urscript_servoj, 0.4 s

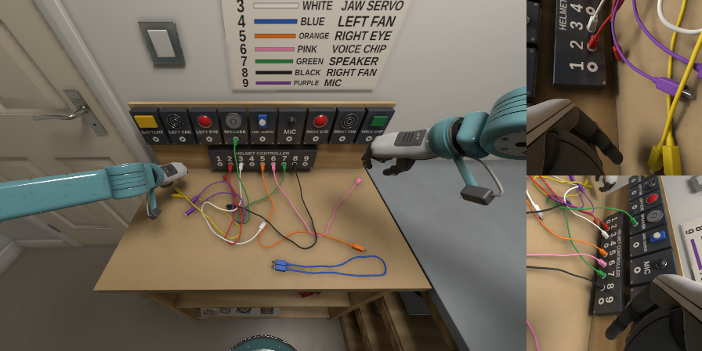R joints 113 75 -94 129 75 -57 -4, 491 -271 195, 34 -24 -91, 57 82 0, 12, tips 15 28 124, 16 66 125, 6 43 74. L joints 90 59 -102 111 24 -51 28, 588 298 45, 40 47 -79, -76 65 0, 11, tips 15 -28 124, 16 -66 125, 6 -43 74. Torso joints 238. Base. Head 0 46. Camera 178 0 493, 70 0 -72, 0 -100 0
servoj([1.9660, 1.3144, -1.6343, 2.2529, 1.3042, -0.9867, -0.0640]) # right
rq_move(224) # right
set_thumb([0.015, 0.028, 0.124]) # right
set_index([0.016, 0.066, 0.125]) # right
set_middle([0.006, 0.043, 0.074]) # right
servoj([1.5763, 1.0219, -1.7758, 1.9348, 0.4169, -0.8966, 0.4936]) # left
rq_move(226) # left
set_thumb([0.015, -0.028, 0.124]) # left
set_index([0.016, -0.066, 0.125]) # left
set_middle([0.006, -0.043, 0.074]) # left
set_torso([0.238])
set_base([0.000, 0.000, 0.0000])
set_head([-0.0002, 0.8009])

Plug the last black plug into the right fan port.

rq_move(225) # right
set_index([0.015, 0.066, 0.125]) # right
servoj([1.5099, 0.9983, -1.7740, 1.8862, 0.3433, -0.8640, 0.5356]) # left
rq_move(227) # left
set_thumb([0.016, -0.029, 0.124]) # left
set_index([0.016, -0.065, 0.125]) # left
set_head([0.0019, 0.8010])
